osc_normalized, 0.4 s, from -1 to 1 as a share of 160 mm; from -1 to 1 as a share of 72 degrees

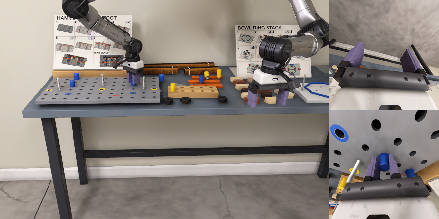R -153 -323 61, 0 0 -100, -81 -58 0, 24. L 446 50 179, 0 0 -100, 0 -100 0, 94. Base. Camera 1278 -462 593, -88 18 -44, 20 98 0

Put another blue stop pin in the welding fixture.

[-0.001, 0.001, -0.025, 0.000, 0.000, 0.000, 0.21, 0.000, 0.000, 0.000, 0.000, 0.000, 0.000, -1.00, 0.000, 0.000, 0.000]
